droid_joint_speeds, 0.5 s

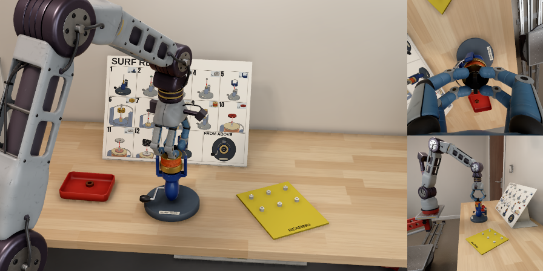R joints 29 22 103 0 56 167, 765 -256 162, 0 1 -100, -96 29 0, 16, tips 18 -17 129, 18 15 130, -18 15 130, -18 -15 130. Torso joints 334. Camera -517 -414 952, 87 5 -50, 7 -100 1

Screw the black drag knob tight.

[0.00, 0.00, 0.00, 0.00, 0.00, -0.43, 0.80, 0.000, -0.004, 0.001, 0.000, 0.008, 0.000, 0.000, 0.008, 0.003, 0.000, -0.008, 0.002, 0.000]
